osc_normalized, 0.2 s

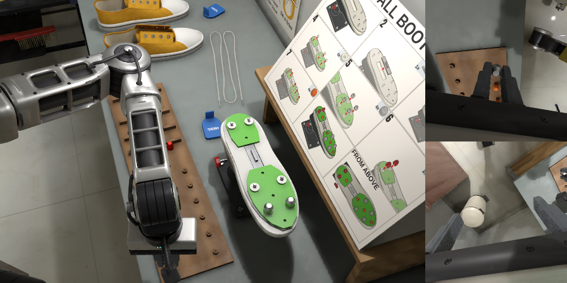R 321 -98 355, 0 0 -100, 0 100 0, 110. L 365 151 86, 0 0 -100, -100 -10 0, 16. Base. Camera 474 -176 873, -5 61 -79, 100 9 0

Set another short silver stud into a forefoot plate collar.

[0.000, 0.000, 0.000, 0.000, 0.000, 0.000, -1.00, 0.075, 0.060, 0.191, -0.003, -0.006, 0.393, 1.00, 0.000, 0.000, 0.000]
